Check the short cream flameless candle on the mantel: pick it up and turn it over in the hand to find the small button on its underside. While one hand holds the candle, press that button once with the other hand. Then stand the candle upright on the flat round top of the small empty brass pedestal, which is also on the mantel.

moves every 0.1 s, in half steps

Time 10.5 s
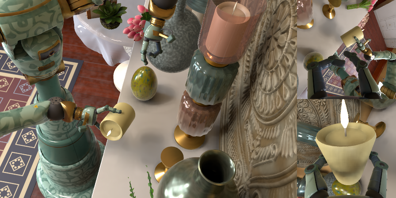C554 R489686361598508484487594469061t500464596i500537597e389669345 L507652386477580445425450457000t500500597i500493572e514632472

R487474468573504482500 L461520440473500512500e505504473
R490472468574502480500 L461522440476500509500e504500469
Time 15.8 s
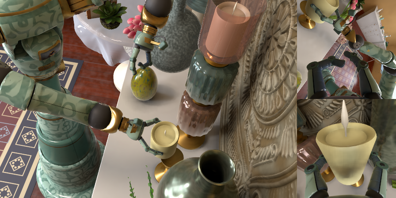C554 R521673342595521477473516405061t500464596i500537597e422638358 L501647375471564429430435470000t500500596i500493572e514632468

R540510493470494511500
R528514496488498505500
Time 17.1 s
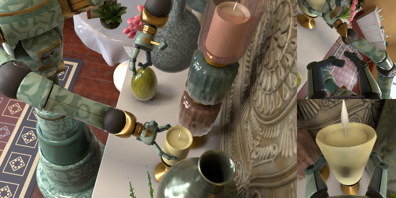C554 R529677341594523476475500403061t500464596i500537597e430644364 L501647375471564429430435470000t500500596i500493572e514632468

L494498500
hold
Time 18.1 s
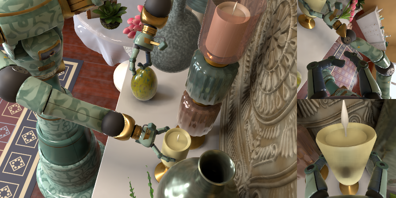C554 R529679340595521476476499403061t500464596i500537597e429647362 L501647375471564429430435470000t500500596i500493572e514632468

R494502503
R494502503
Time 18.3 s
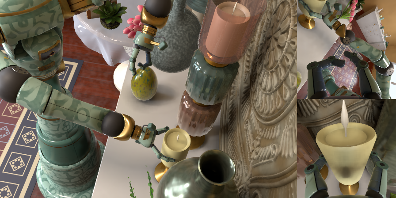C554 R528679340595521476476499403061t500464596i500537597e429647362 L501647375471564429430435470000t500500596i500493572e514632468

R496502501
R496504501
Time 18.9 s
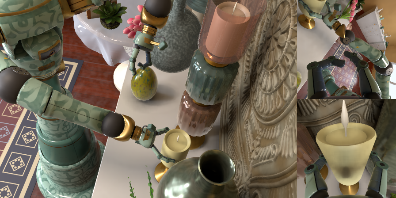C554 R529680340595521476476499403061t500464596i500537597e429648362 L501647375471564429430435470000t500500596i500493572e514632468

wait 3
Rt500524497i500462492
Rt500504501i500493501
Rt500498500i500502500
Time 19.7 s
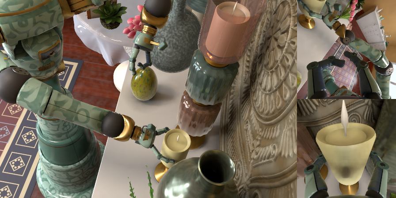C554 R528680340595521476476499403067t500461596i500540597e429647362 L501647375471564429430435470000t500500596i500493572e514632468

Rt500487499i500511500
Ri500508500
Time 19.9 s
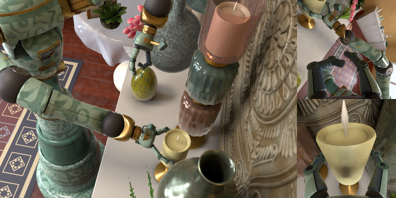C554 R528680340595521476476499403079t500455596i500546597e429647362 L501647375471564429430435470000t500500596i500493572e514632468

Rt500494500
hold
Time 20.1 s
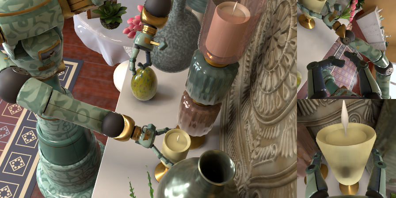C554 R528680340595521476476499403083t500449596i500550597e429647362 L501647375471564429430435470000t500500596i500493572e514632468

Rt500501501
R490498504
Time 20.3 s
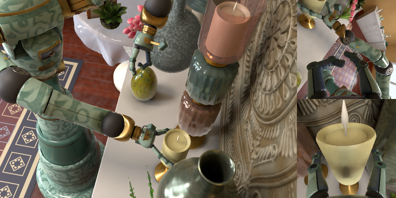C554 R528680340595521476476499403083t500449596i500550597e429647362 L501647375471564429430435470000t500500596i500493572e514632468

R477494508t500501500
R456488511
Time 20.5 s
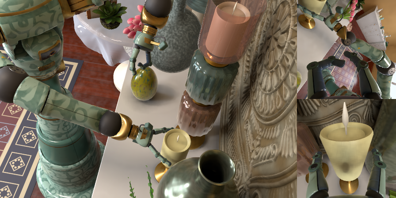C554 R526679341595521476476499403083t500450596i500550597e428646361 L501647375471564429430435470000t500500596i500493572e514632468

R433484516
R420482519e438454470
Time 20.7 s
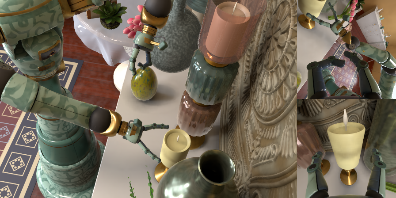C554 R518678343595521476476499403083t500450596i500550597e423640359 L501647375471564429430435470000t500500596i500493572e514632468

R417480522e436462472
R428482520e442476475
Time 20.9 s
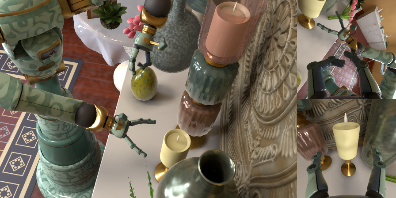C554 R509676345595521476476499403083t500450596i500550597e415635355 L501647375471564429430435470000t500500596i500493572e514632468

R450488513e460490483
R470492509e474498489
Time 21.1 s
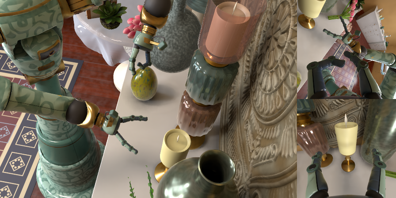C554 R505675346595521476476499403083t500450596i500550597e410633353 L501647375471564429430435470000t500500596i500493572e514632468

R483494505
hold
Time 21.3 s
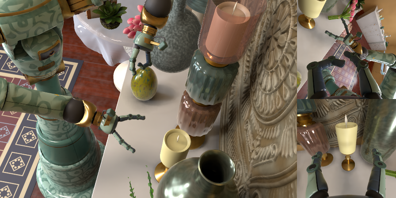C554 R504674347595521476476499403083t500450596i500550597e408633353 L501647375471564429430435470000t500500596i500493572e514632468

hold
R496500501
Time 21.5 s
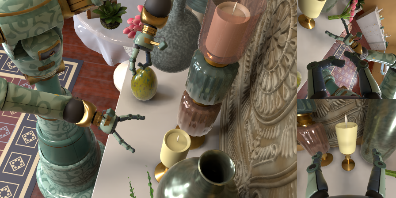C554 R504674347595521476476499403083t500450596i500550597e408633353 L501647375471564429430435470000t500500596i500493572e514632468

hold
hold
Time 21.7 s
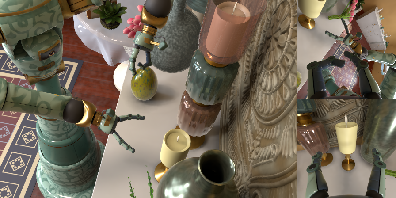C554 R503674347595521476476499403083t500450596i500550597e408633353 L501647375471564429430435470000t500500596i500493572e514632468

hold
hold
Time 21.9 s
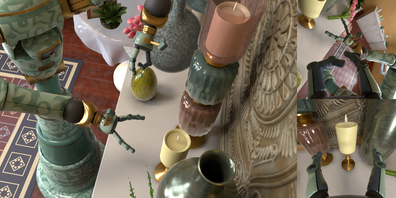C554 R503674347595521476476499403083t500450596i500550597e408633353 L501647375471564429430435470000t500500596i500493572e514632468

hold
hold
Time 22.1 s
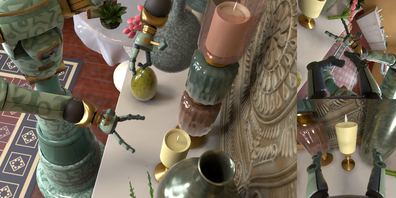C554 R503674347595521476476499403083t500450596i500550597e408633353 L501647375471564429430435470000t500500596i500493572e514632468

done
